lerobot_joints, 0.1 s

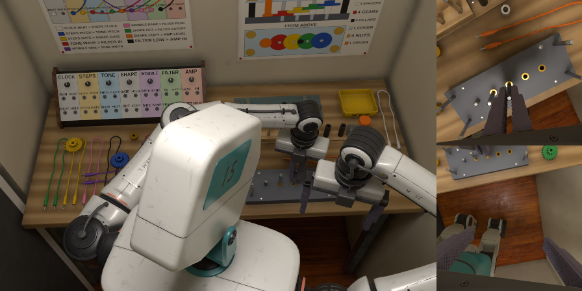R joints 131 58 -90 127 -51 104 -106, 280 -220 269, 0 0 -100, 0 -100 0, 128. L joints 100 -12 -104 57 107 -82 67, 478 -111 79, 0 0 -100, 0 -100 0, 8. Torso joints 363. Base. Camera -210 -135 1178, 54 20 -82, 30 -95 -3
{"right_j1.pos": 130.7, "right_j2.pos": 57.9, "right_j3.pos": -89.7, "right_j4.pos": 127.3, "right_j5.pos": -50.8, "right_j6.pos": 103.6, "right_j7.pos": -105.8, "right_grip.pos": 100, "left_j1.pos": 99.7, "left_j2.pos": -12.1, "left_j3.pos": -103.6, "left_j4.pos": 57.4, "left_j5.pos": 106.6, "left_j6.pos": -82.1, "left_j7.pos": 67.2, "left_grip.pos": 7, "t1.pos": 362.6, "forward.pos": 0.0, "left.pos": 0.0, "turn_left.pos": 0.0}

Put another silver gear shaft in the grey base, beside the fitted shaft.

{"right_j1.pos": 130.7, "right_j2.pos": 57.9, "right_j3.pos": -89.7, "right_j4.pos": 127.3, "right_j5.pos": -50.8, "right_j6.pos": 103.6, "right_j7.pos": -105.8, "right_grip.pos": 100, "left_j1.pos": 98.6, "left_j2.pos": -12.2, "left_j3.pos": -104.0, "left_j4.pos": 57.5, "left_j5.pos": 105.8, "left_j6.pos": -81.2, "left_j7.pos": 67.4, "left_grip.pos": 0, "t1.pos": 362.6, "forward.pos": -0.1, "left.pos": 0.0, "turn_left.pos": 0.0}
